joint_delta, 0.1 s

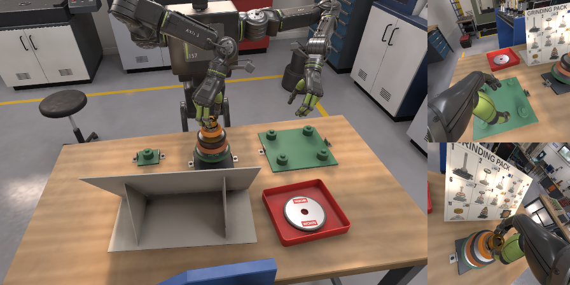R joints 124 3 -117 99 93 -86 132, 459 -14 195, 0 1 -100, 72 -69 -1, 33, tips 14 22 124, 24 69 125, 6 71 125, -10 43 56, -22 42 51. L joints 69 100 -76 132 80 -38 53, 380 300 156, 4 -47 -88, -100 -10 0, 62, tips 15 -8 124, 24 -85 125, 6 -85 126, -10 -40 66, -21 -40 59. Torso joints 464. Base. Camera 1176 -69 723, -75 6 -66, 12 99 -4

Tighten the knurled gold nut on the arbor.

R417458554357573328673485t503519496i498491498m500491497r500500500l500500500 L500501500502500500501499t500500500i500500500m500499500r501500499l500500500 B500500500
